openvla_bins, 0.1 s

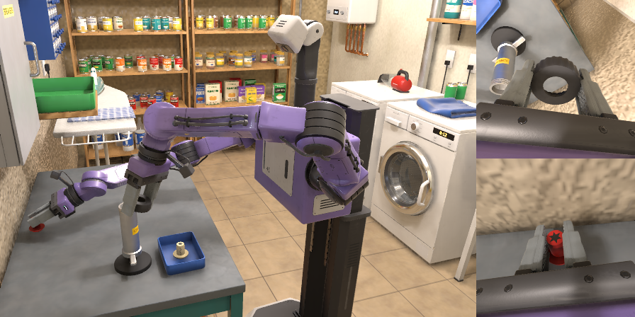R -632 189 1248, -84 52 -17, -39 -35 85, 23. L -232 110 932, -33 90 29, -44 13 -89, 56. Base. Camera 720, 1 -93 -38

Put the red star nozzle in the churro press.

142 120 118 128 126 127 35 128 128 128 128 128 128 125 128 128 128
